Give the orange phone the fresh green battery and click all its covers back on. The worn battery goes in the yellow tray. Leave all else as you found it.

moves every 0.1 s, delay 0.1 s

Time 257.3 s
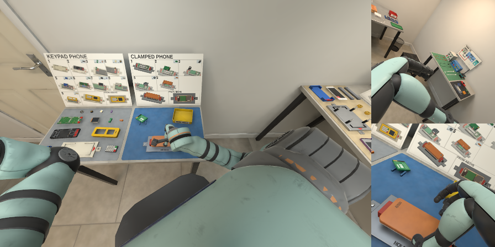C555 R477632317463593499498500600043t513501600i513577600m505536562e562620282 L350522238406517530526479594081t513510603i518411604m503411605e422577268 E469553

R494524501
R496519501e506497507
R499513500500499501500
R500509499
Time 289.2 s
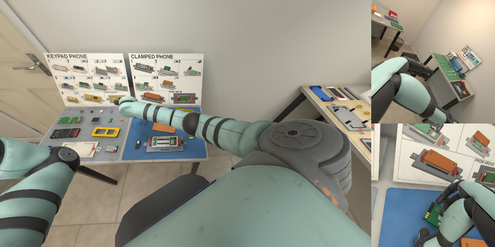C555 R442638362467593515555506583032t513509591i513570592m505537562e515595311 L351522237406517530526479594081t513510603i518411604m503411605e422577268 E469553

R524514508507501498500
R514517504
R505514501501500500500
R501508499
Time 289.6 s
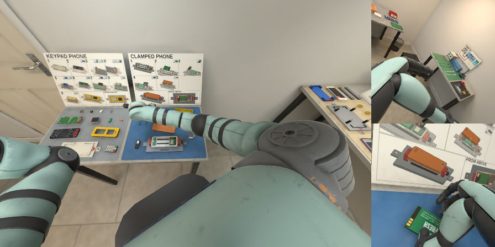C555 R449645364469593521556500583032t513509591i513570592m505537562e520597311 L351522237406517530526479594081t513510603i518411604m503411605e422577267 E469553

hold
R501499499
hold
hold
hold
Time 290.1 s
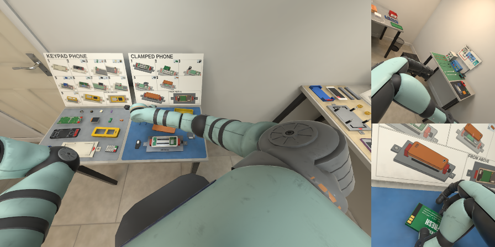C555 R449646364469593521556500583032t513509591i513570592m505537562e520597311 L351522237406517530526479594081t513510603i518411604m503411605e422577268 E469553

hold
R501504499
R501509499
R501509499
R501507500
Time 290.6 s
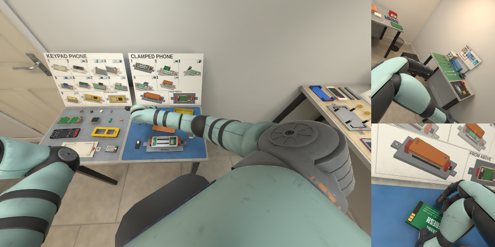C555 R449649364468593521556500583032t513509591i513570592m505537562e519598311 L351522237406517530526479594081t513510603i518411604m503411605e422577268 E469553

R501504500
R501500499
hold
R501499499501500499500t500502499i501497500
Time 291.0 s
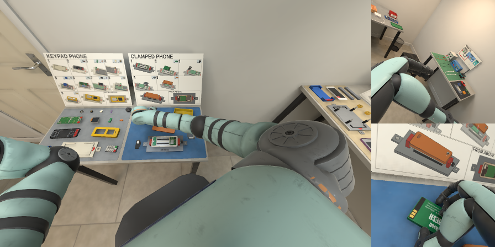C555 R449650364469593521556500583032t513509591i513570592m505537562e519598310 L351522237406517530526479594081t513510603i518411604m503411605e422577268 E469553

Rt500504499i501495500
hold
Rt500505500i500495500
Rt500504500i500495500
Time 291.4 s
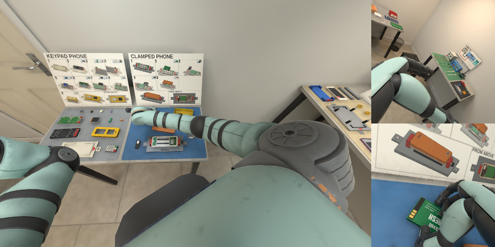C555 R449650364469593521556499583026t514513591i513566591m505537562e518598310 L351522237406517530526479594081t513510603i518411604m503411605e422577268 E469553

Rt500502500i500498499
Rt500504499i501496498m500500499
Rt500505499i501495498m500500497
Ri501494499
Rt500506499i501493499m500500497
Rm500500497
Rt500507499i501492498
Rt500508498i501491497m500500498
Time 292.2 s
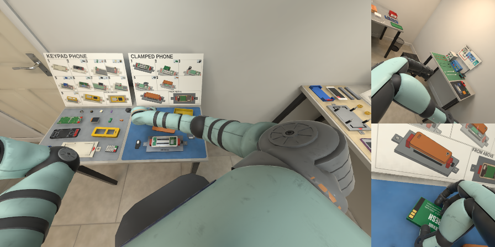C555 R449650364469593521556499583026t514513591i514565592m505537557e518598310 L351522237406517530526479594081t513510603i518411604m503411605e422577268 E469553

Rt499506499i500493498m500500498
R501494499m500500498
R501488499i501493498m500500498
R501478499m500500498
R501471499e504496506
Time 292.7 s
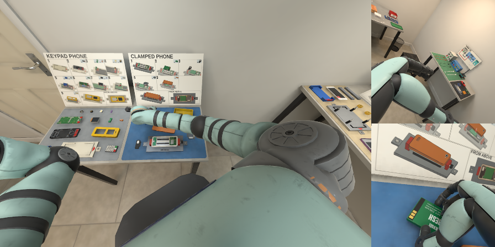C555 R449647364469593521556500583026t513513591i513565592m505537555e520598311 L351522237406517530526479594081t513510603i518411604m503411605e422577267 E469553

R503475496500495500500t501507498m500501498
R505483493500490500500t501508498i501491498
R505490494500487500500t501509498i501490497
R504494495500486500500t500511497i501488496
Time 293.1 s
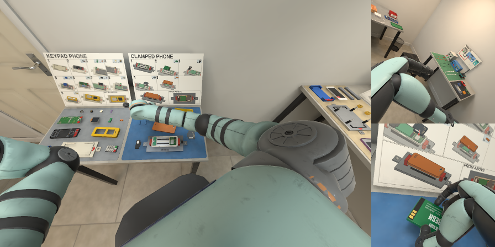C555 R450638362467593517544499590026t514513591i513566592m505538553e526598314 L351522237406517530526479594081t513510603i518411604m503411605e422577268 E469553

R504496495500485500500t500509498i501490497
R504498495500484500500t500506498i501493498
R504498494499485500500t500507498i502491498
R505498494499485500500t500506498i501493498e519493510
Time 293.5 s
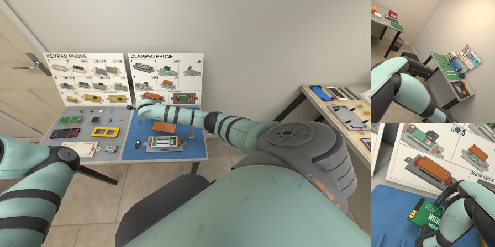C555 R451637360464593510525499597026t514513591i513566592m505538552e535598317 L351522237406517530526479594081t513510603i518411604m503411605e422577267 E469553

R505498494500485500500
R505498494500485500500t500507498i501491497
R505499494500484500500t500505498i501493498
R504499493500484500500t499507498i501491498
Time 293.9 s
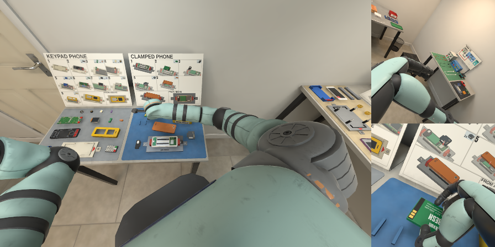C555 R453637357463593502502499600026t514513591i513566592m505538552e543595320 L351522237406517530526479594081t513510603i518411604m503411605e422577267 E469553

R504498493499485500500t499508498i501490497
R505498494499485500500t499507498i501491497
R505498494500485501500t500508498i501490497e514489508
R504498493500485501500t501509498i502489497
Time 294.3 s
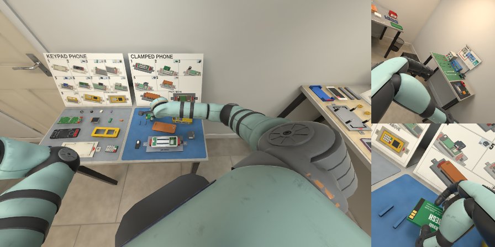C555 R455637354464593492476499597026t513513591i513566592m505538552e550592323 L351522237406517530526479594081t513510603i518411604m503411605e422577267 E469553

R504498494500485500500t501511497i502487496
R504498493499484500500t500512497i502486496
R504498493499484500500t500513496i502486495
R504498494500485500500
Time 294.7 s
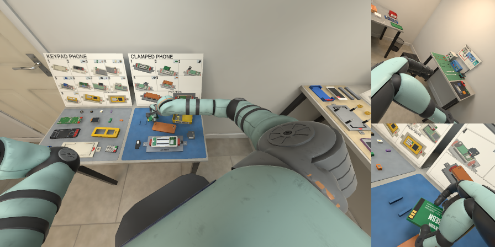C555 R456637351466593484456500590026t514513591i513565592m505538552e555587326 L351522237406517530526479594081t513510603i518411604m503411605e422577267 E469553

R503498494500485500500
R503499493500485500500
R504498493500485500500
R504498493499484500500
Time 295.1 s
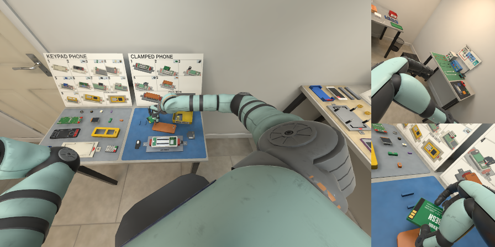C555 R458637348472593476435499576026t514514591i513566592m505538552e557582328 L351522237406517530526479594081t513510603i518411604m503411605e422577267 E469553

R504498493499484500500
R503498493500485500500
R503498493500485499500
R504498493500485499500
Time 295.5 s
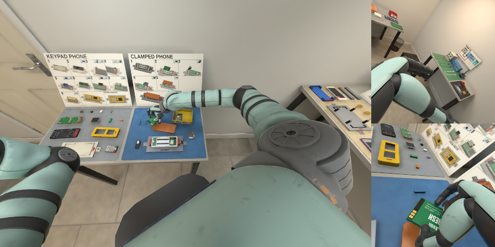C555 R459637345477593471420500560026t514514591i513566592m505538552e558577331 L351522237406517530526479594081t513510603i518411604m503411605e422577267 E469553

R504498493500485500500
R503498492500485500500t500511496i502488496
R503498493500485500500t499507498i501491498
R503498493499486500500t499505498i501493498
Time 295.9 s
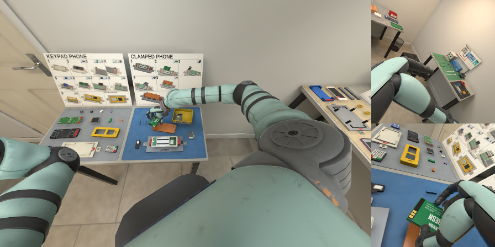C555 R461637342486593466408500538026t514514591i513566592m505538552e557575332 L351522237406517530526479594081t513510603i518411604m503411605e422577267 E469553

R502499494499490500500
R501499496500494500500
hold
R501498499500499500500
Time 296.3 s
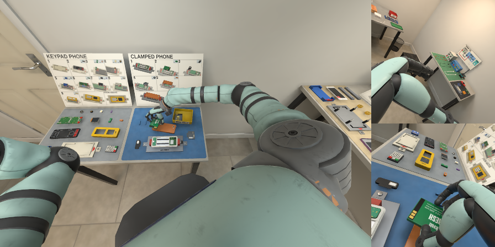C555 R462637341489593464404500528026t513514591i513566592m505538552e556576331 L351522237406517530526479594081t513510603i518411604m503411605e422577267 E469553

hold
hold
R501499497500497500500
R501499496500494500500
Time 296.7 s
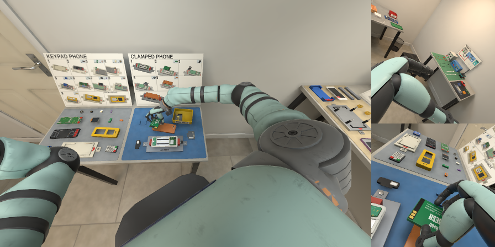C555 R462637341490593464403500526026t513514591i513566592m505538552e556576331 L351522237406517530526479594081t513510603i518411604m503411605e422577267 E469553

R502498495500491500500
R503498494500488500500
R503498493500486500500
R503498492500485500500
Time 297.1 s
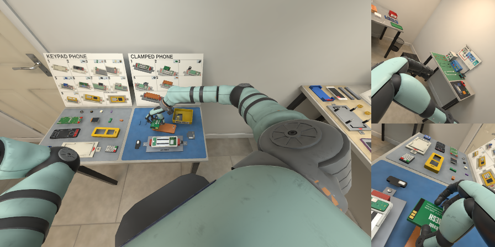C555 R463637338496593462400500509026t513514591i513566592m505538552e554578331 L351522237406517530526479594081t513510603i518411604m503411605e422577267 E469553

R503498493500486500500
R503499493499486500500
R503499492499485500500
R503498493500485500500
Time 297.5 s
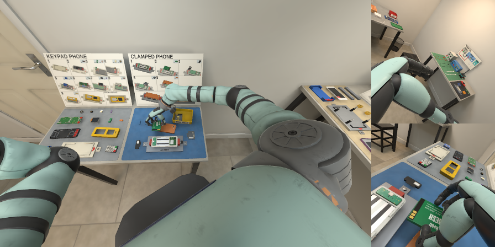C555 R465637336505592462401499486026t513514591i513566592m505538552e550579330 L351522237406517530526479594081t513510603i518411604m503411605e422577267 E469553

R503498493500486500500
R503498492500486499500
R503498492499485499500
R503499493499485500500
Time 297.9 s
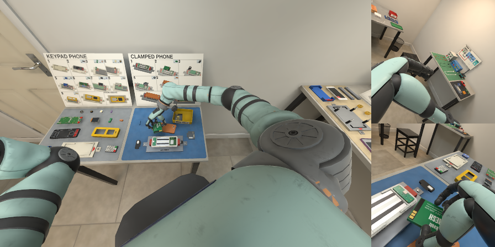C555 R466637333512592463405499467026t513514591i513566592m505538552e545580330 L351522237406517530526479594081t513510603i518411604m503411605e422577267 E469553

R503499492500486500500
R504498492500486500500
R503498492500485500500e486496501
R503498492500485500500e485496500
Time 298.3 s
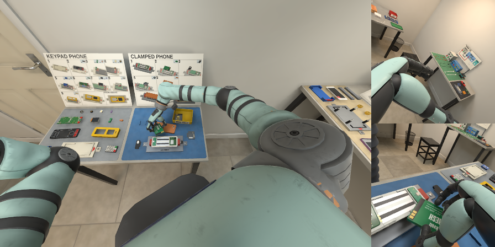C555 R468637330520592466415498447026t513514591i513566592m505538552e540579330 L351522237406517530526479594081t513510603i518411604m503411605e422577267 E469553

R503498493499486499500e485498498
R503498492499486499500e485498498
R504499492500485499500
R504499492500486500500
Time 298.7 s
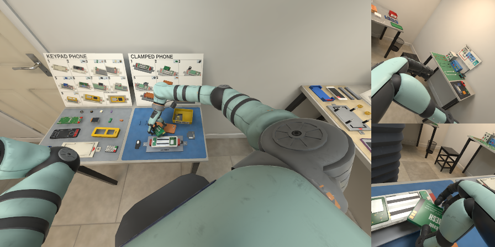C555 R470637327528591471431499428026t513514591i513566592m505538552e535578330 L351522237406517530526479594081t513510603i518411604m503411605e422577267 E469553

R503498492500486500500
R503498492500485499500
R504498492500485499500
R504498492500486499500
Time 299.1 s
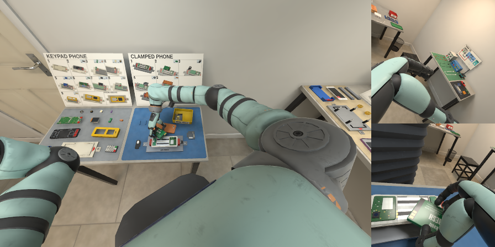C555 R471637324534591478449498414026t513514591i513566592m505538552e530578329 L351522237406517530526479594081t513510603i518411604m503411605e422577267 E469553

R504499492500486499500
R503499492499485500500
R503498492499485500500
R504498492500486499500
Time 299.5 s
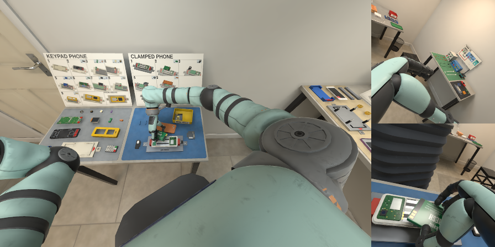C555 R472637322538591484467498406026t513514591i513566592m505538552e525577328 L351522237406517530526479594081t513510603i518411604m503411605e422577267 E469553

R504498492500486499500
R504498492500486500500
R504499492500486500500
R503500493500487499500
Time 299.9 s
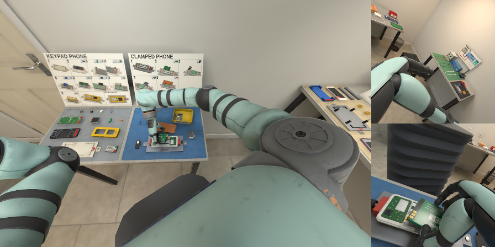C555 R474637319541591493488498401026t513514591i513566592m505538552e522577327 L351522237406517530526479594081t513510603i518411604m503411605e422577267 E469553

R503502495500490499500
R503504496500494500500
R502502497500497500500
Rt501505498
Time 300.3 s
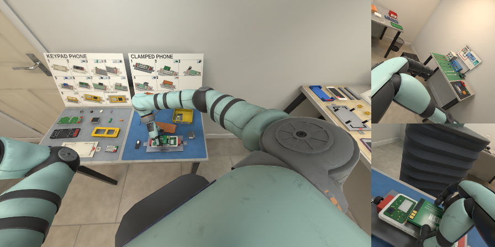C555 R475639317543590498501498400026t513514591i513566592m505538552e520578326 L351522237406517530526479594081t513510603i518411604m503411605e422577267 E469553

R501499499
hold
Ri501492498
Rt500507498i501490497
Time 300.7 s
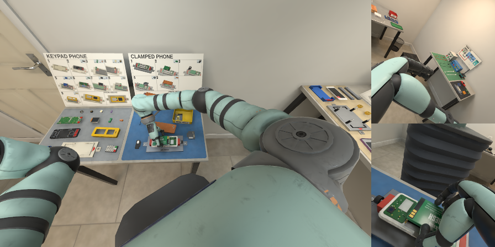C555 R475639317543590498501498400026t514514591i513566592m505538552e520578326 L351522237406517530526479594081t513510603i518411604m503411605e422577267 E469553

Rt499508498i501489497
Rt500510497i502488496
Rt500512497i503485495
R501500499499499501500t500514496i503484494
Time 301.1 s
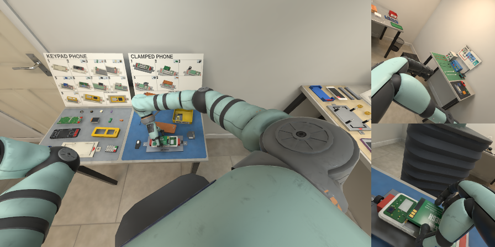C555 R475639317543590498501498400026t514514591i513566592m505538552e520578326 L351522237406517530526479594081t513510603i518411604m503411605e422577267 E469553

R501502500498497501500
R501503500499497501500t500510497i501488496
R500503500499497501500t499506498i500492498
R500503500
